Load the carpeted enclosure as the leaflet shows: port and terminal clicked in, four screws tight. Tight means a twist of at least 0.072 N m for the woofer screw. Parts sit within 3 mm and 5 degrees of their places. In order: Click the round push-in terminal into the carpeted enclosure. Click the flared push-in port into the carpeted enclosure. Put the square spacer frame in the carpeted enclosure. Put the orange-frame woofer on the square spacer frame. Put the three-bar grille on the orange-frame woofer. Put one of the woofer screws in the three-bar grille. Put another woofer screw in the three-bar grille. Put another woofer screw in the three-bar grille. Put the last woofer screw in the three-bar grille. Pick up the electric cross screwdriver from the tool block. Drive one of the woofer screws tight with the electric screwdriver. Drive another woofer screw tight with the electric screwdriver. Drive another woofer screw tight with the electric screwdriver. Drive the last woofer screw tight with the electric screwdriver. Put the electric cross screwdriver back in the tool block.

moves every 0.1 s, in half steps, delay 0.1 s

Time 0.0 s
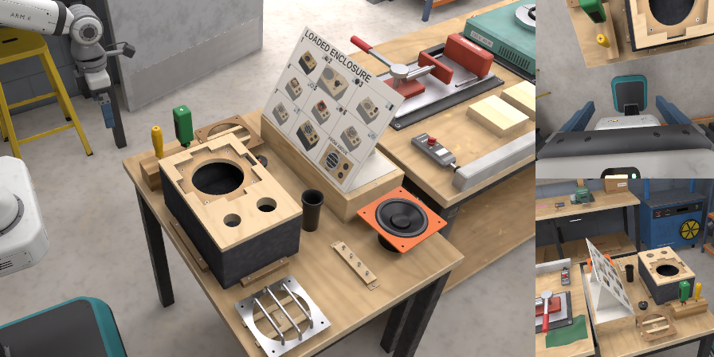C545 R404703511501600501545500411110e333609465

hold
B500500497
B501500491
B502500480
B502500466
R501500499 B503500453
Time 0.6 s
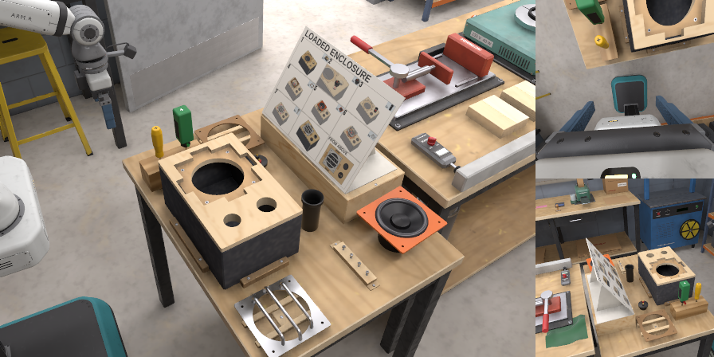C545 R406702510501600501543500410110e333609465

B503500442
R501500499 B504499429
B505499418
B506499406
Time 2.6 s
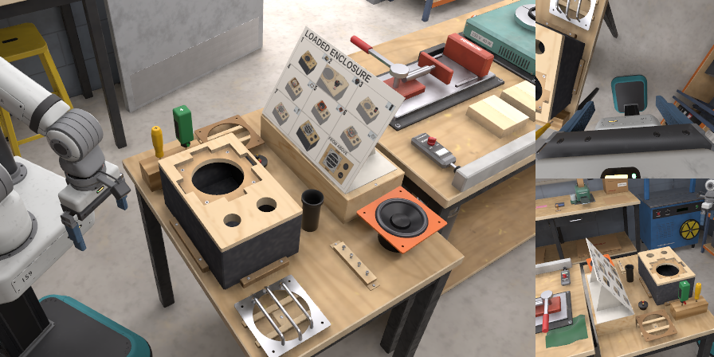C545 R423703419501600500450501414110e345609455

B500490473
R501502493
B500490497
B506490510
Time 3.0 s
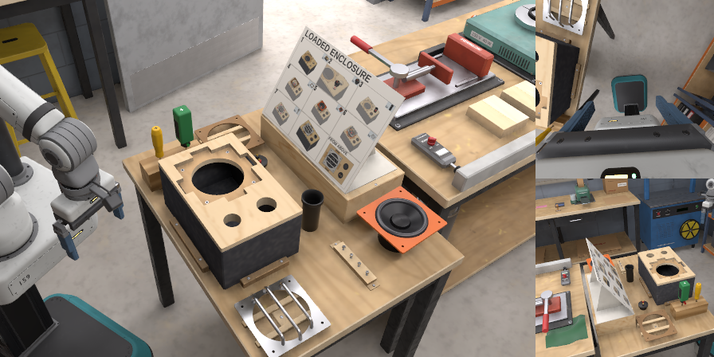C545 R422703415501600500446501416110e346609454

R501500499 B512490529
B518491551
R503500503 B523492574
B528494594
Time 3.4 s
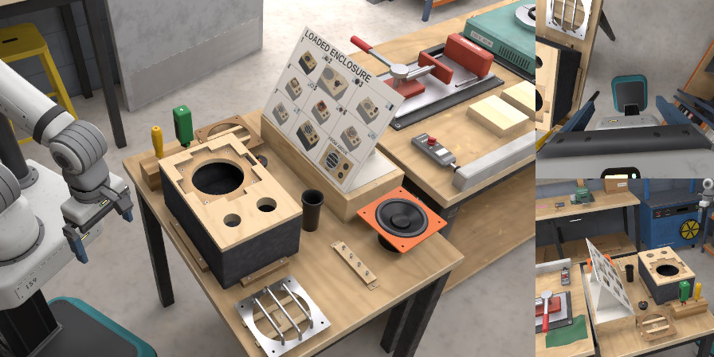C545 R428702413501600500447501415110e350609451

R501500501 B533496611
B538498624
R503502503500498500500 B541499634
B543502643
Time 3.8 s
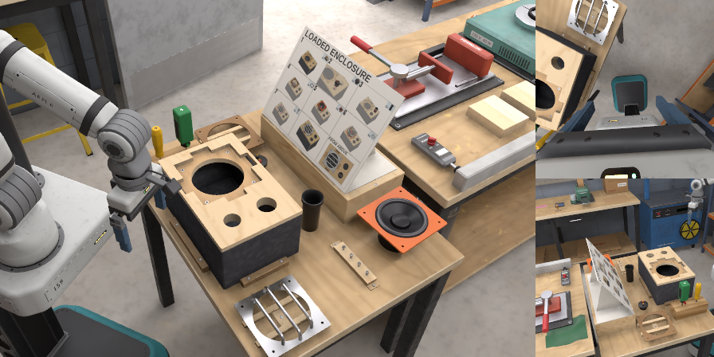C545 R446702422501600500461500408110e363609446

B544505647
R503500503 B543506645
B543508640
B544513624
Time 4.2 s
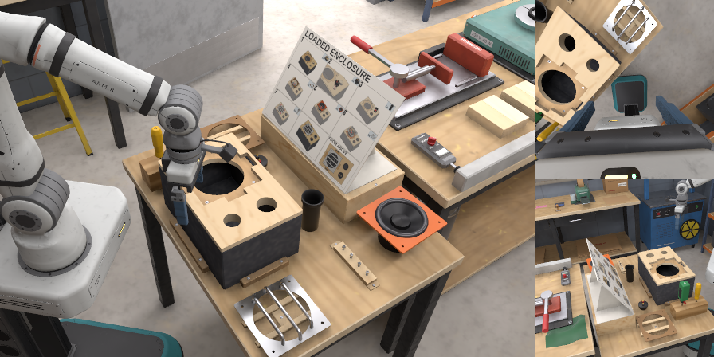C545 R466702442501600501488501401110e379609443

B540511606
B532507587
R489494486 B528511569
B522514543
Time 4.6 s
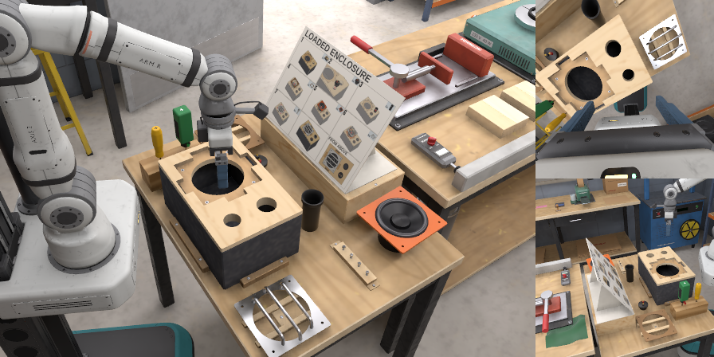C545 R480702466501600501515501401110e396609445

R506504508499502501500 B514512527
R493496487 B508512513
R497498494
hold
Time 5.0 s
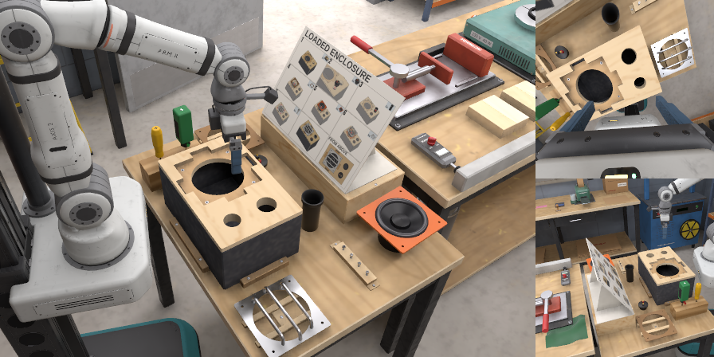C545 R485702475500600501522501403110e404609447

hold
hold
hold
hold
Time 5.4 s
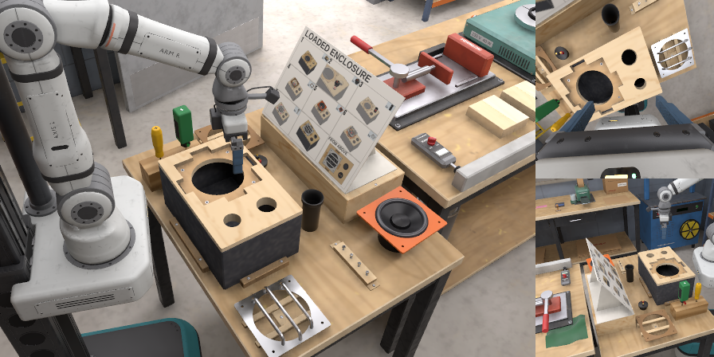C545 R485702475500600501522501402110e405609448

hold
hold
hold
hold
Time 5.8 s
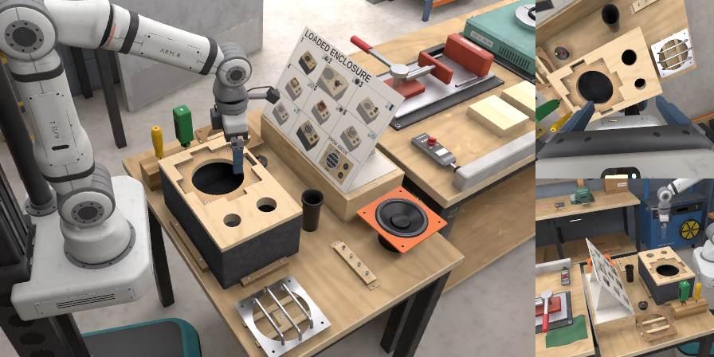C545 R485702475500600501522500402110e405609448

R500502500 B500500500
R500512500e500512500
R503530500e500530500
R499544499e500542500
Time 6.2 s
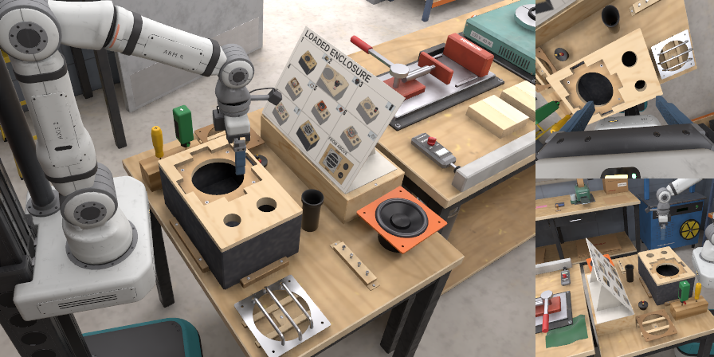C545 R486705475500600501522501402110e406610448

R496550499e503544500
R501552501e503542500
R501544501e500542500
R499530499e496544499
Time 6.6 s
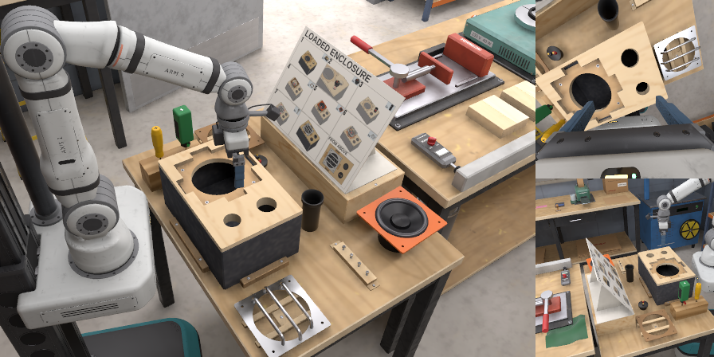C545 R486715475500600501522501402110e406618448

R499514499e494528497
R500502500
hold
hold
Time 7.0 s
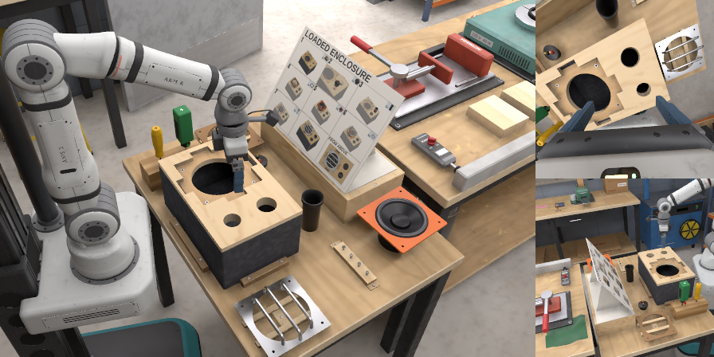C545 R485717475500600501522501402110e404624447

hold
R506504525500500500468
R509506554
R515508582500502500500
R516510598500504500500
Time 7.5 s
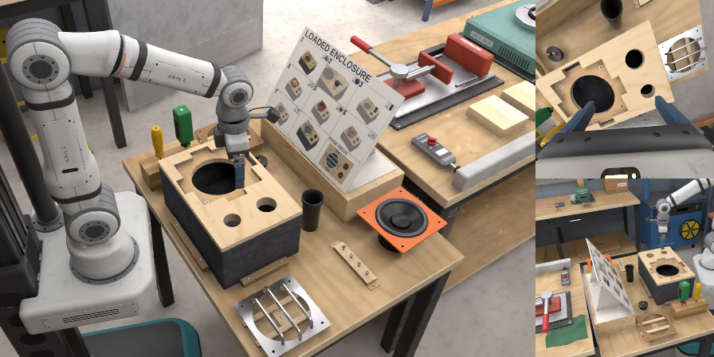C545 R486718480500600501522500402103e407624448

R519510606500504500500
R519512609500504500500
R519512609
R517516607503504500500
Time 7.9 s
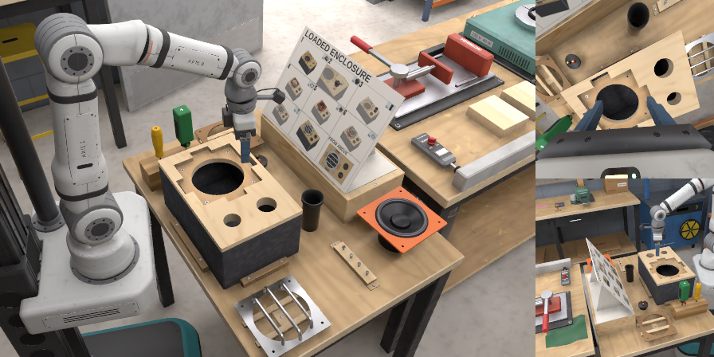C545 R490720501500600500519500402078e419625456

R519524606503506500500
R519532603
R519540600500504500500
R517550596501506499500
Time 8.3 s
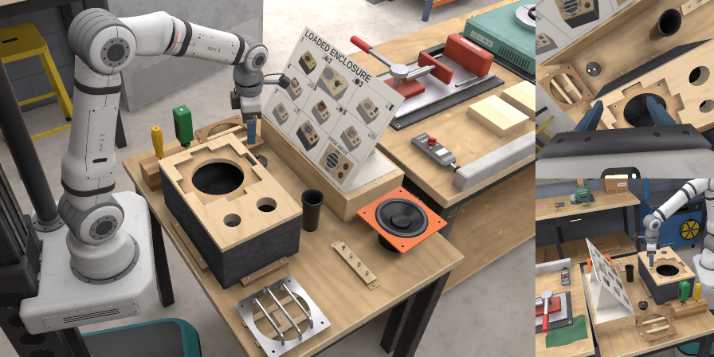C545 R494724523500600500516500401078e430629468

R516560586501506499500
R514570576503506500500
R512582565
R510592555500504500500
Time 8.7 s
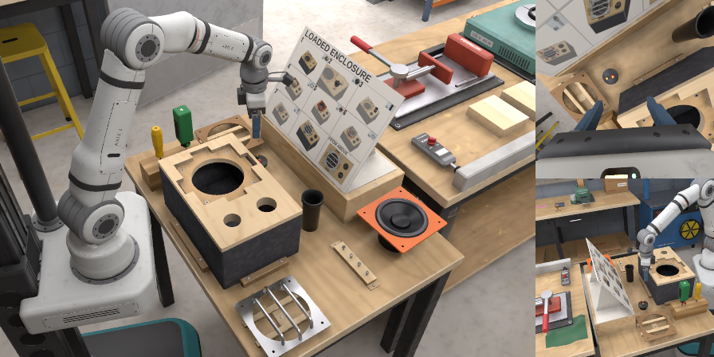C545 R497736541500600500512500401078e440636482

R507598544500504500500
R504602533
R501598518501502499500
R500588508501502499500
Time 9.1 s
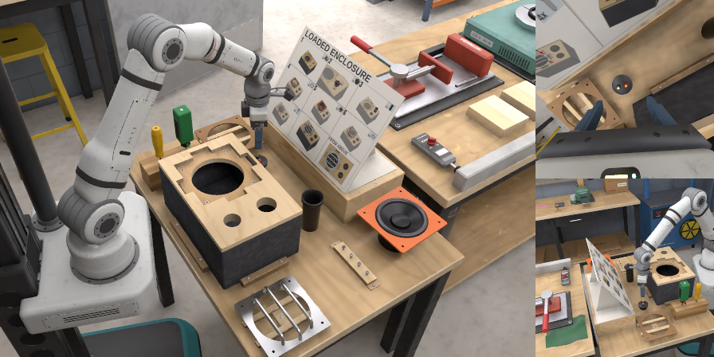C545 R499756551500600500510500400078e448645494

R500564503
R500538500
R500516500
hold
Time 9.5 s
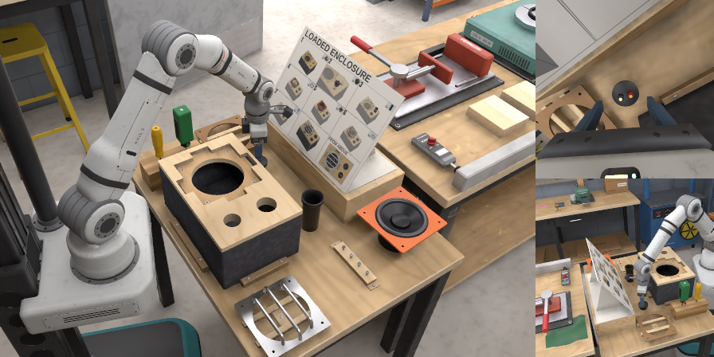C545 R499770552500600500509500400078e453651500

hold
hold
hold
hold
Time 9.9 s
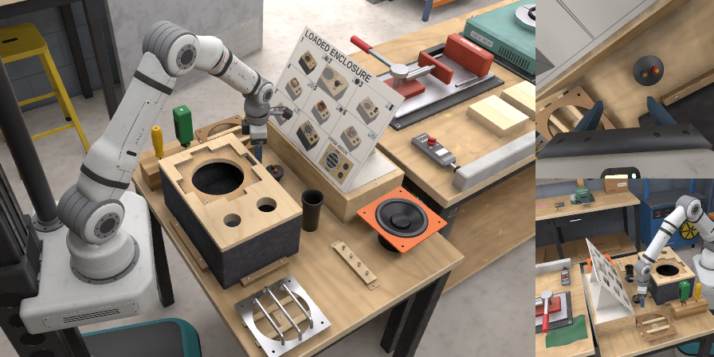C545 R499770552500600501509500400078e453651500

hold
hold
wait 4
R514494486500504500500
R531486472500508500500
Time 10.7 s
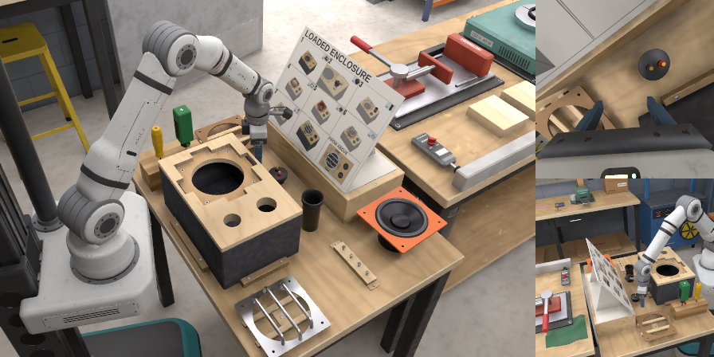C545 R499770552500600501509501400078e453651500

R551480455500516500500
R561480447500520500500
R555494450500518500500
R541508462500514500500
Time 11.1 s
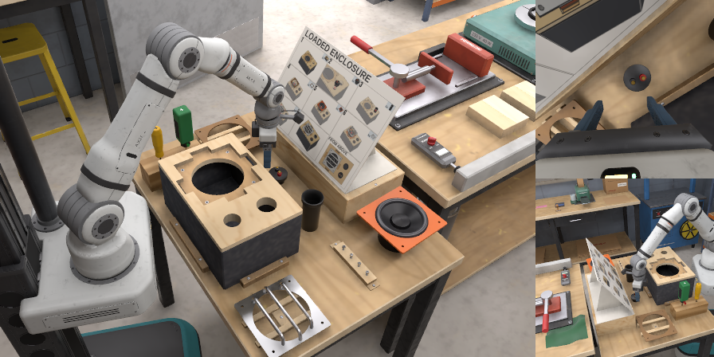C545 R508767544500600501499501400078e456650495

R524518479500508500500
R510518493500504500500
R501512499
R500504500
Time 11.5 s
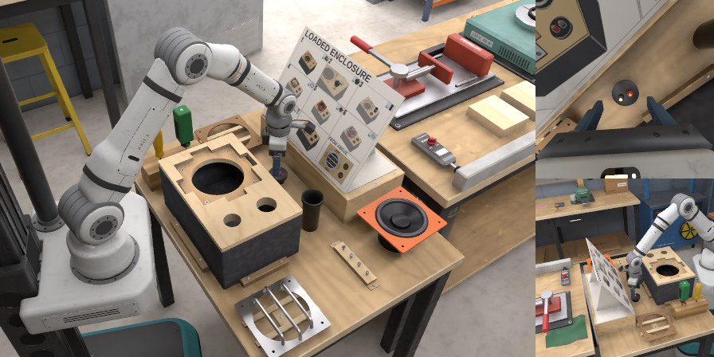C545 R514769539500600501492501400078e460652493

hold
hold
hold
R500496500500480503500
R501494499500460506500
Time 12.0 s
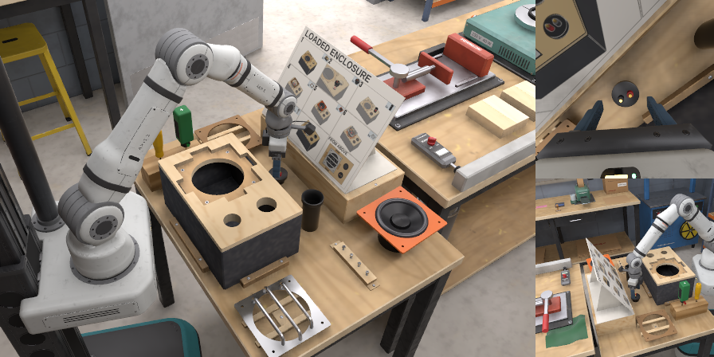C545 R514770539500600501493501400078e460652493

R504494499499442510500
R503494497497436511500
R504496499497436508500
R503498497499444507500
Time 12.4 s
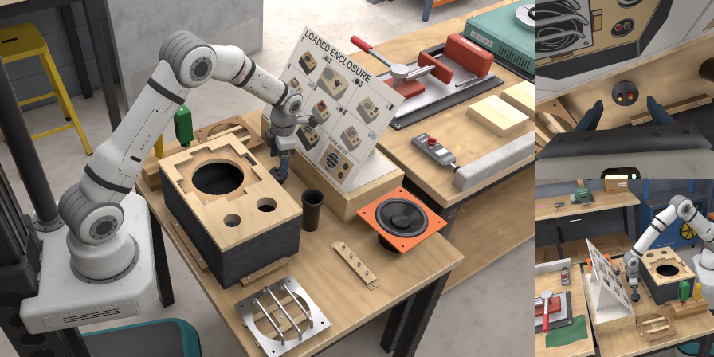C545 R515769539494600498534500406078e462653494

R501504499497462506500
R501508499497478503500
R500506500499490501500
R500502500500496500500
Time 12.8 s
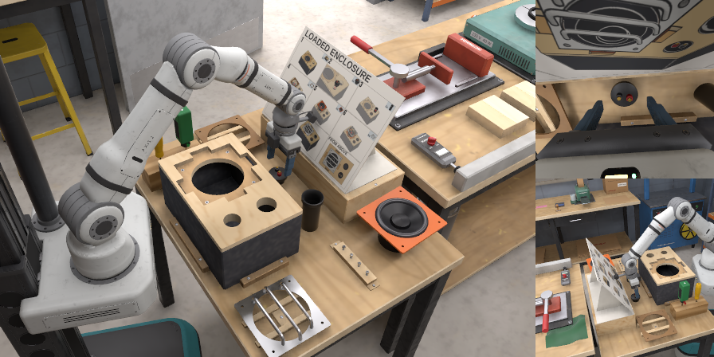C545 R515770538492600495556500417078e464656495

hold
hold
hold
R500508500
R500518500
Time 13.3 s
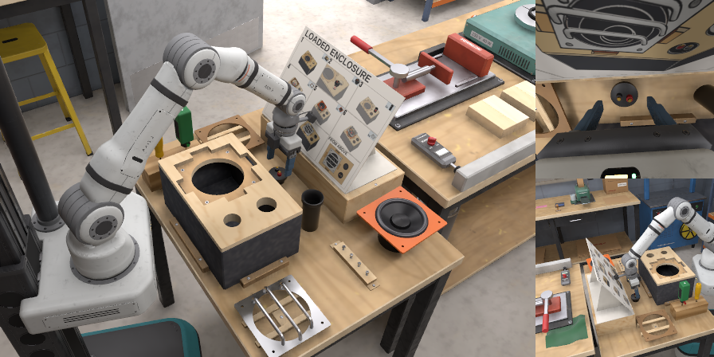C545 R515770538492600495557500418078e464656495

R500530500
R500534500
R500532500
R500522500
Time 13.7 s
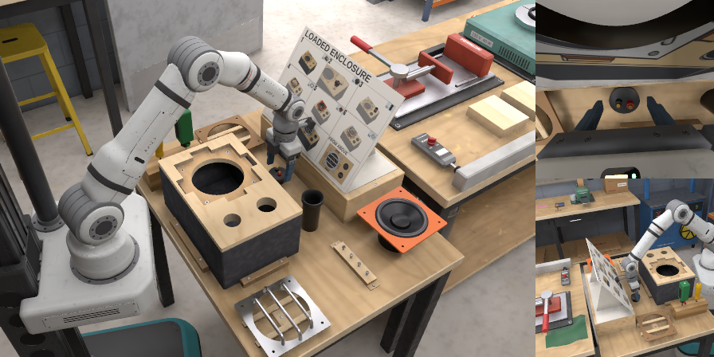C545 R515776538492600495556500417078e466658497

R500512500
hold
hold
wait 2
R499500499500500500466
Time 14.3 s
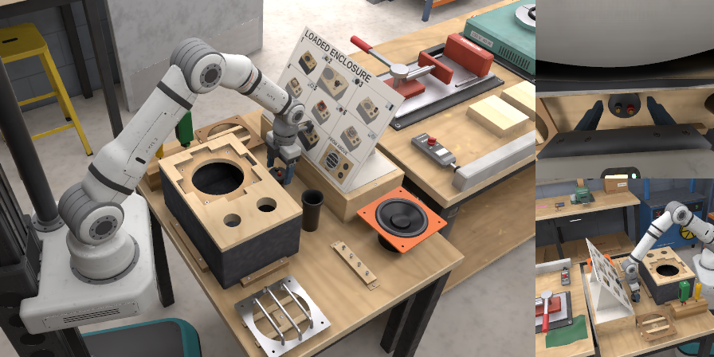C545 R515778538492600495556500417078e467660498

hold
R500498500
hold
hold
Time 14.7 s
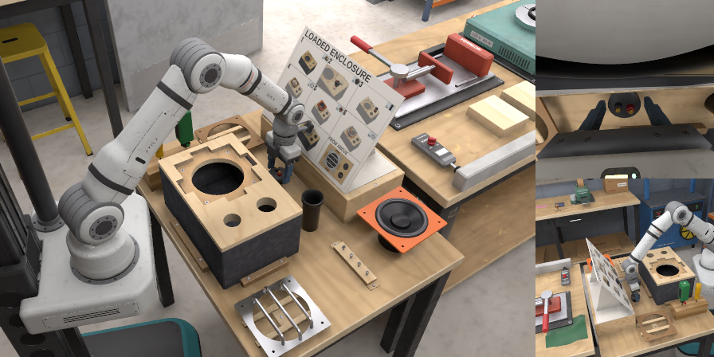C545 R515778538492600495556500417064e467660497

hold
hold
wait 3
R500474500500502500500
R500444500500508500500
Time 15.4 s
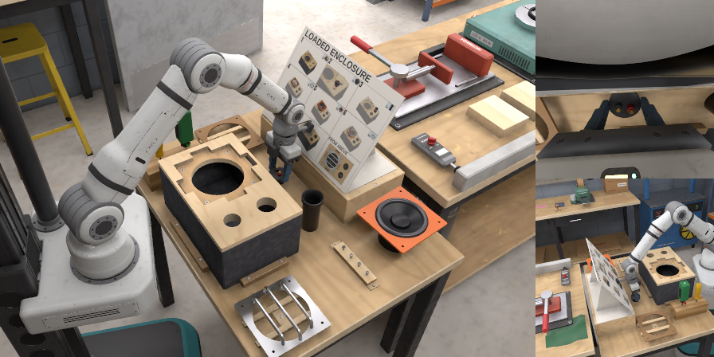C545 R515778538492600495556500417056e467660498

R497414497500524500500
R494398492500542500500
R493392484500556500500
R490394476499566501500
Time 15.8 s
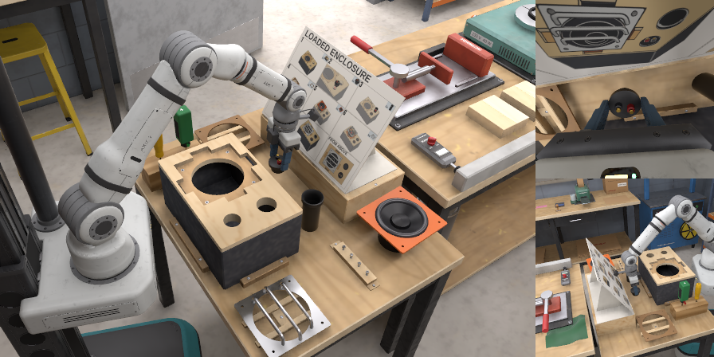C545 R515763538491600496542500409056e461652492

R486404466499570501500
R484414459499572501500
R480426452500572500500
R479436448500574500500
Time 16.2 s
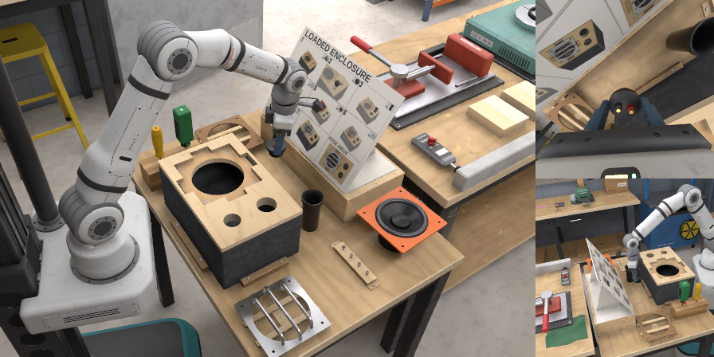C545 R512743531490599501495500400056e453642482

R476448442500574500500
R474456438499574501500
R474464435499572501500
R474470432499572501500
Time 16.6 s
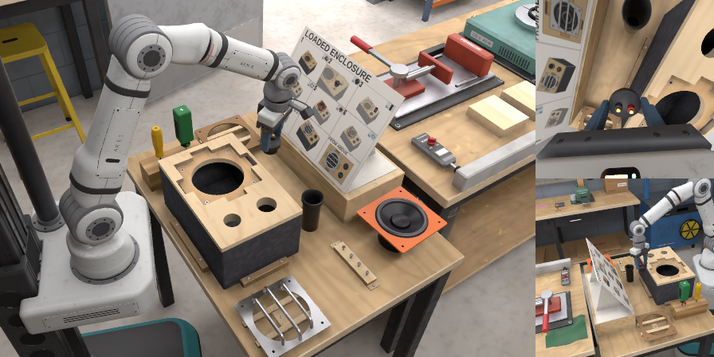C545 R507732519492599507445501417056e443633471

R473478431500572500500
R471484429499572499500
R471488427499574499500
R471492424499574501500
